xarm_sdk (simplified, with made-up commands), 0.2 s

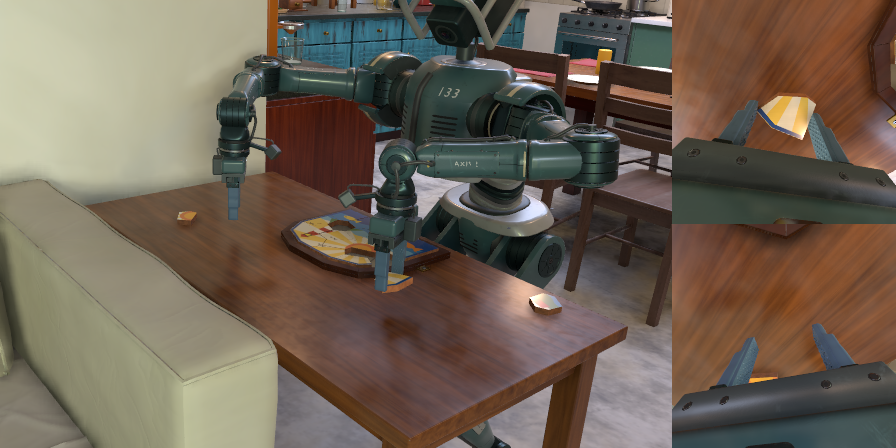R 506 -160 56, 1 0 -100, 50 87 0, 70. L 436 293 65, 1 0 -100, -87 -50 -1, 65. Base. Camera 1195 1204 605, -54 -77 -35, -83 56 5
right.set_servo_cartesian([506.1, -160.2, 56.4, 179.9, 0.3, 150.2])
right.set_gripper_position(540)
left.set_servo_cartesian([436.2, 293.5, 65.0, -179.4, 0.0, -60.1])
left.set_gripper_position(501)
base.move(0.0, 0.0, 0.0)

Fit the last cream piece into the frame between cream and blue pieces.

right.set_servo_cartesian([530.6, -204.7, 55.9, 179.9, 0.3, 146.3])
left.set_servo_cartesian([398.0, 234.9, 65.0, -180.0, -0.5, -64.6])
left.set_gripper_position(456)
base.move(-0.1, 0.1, 0.0)
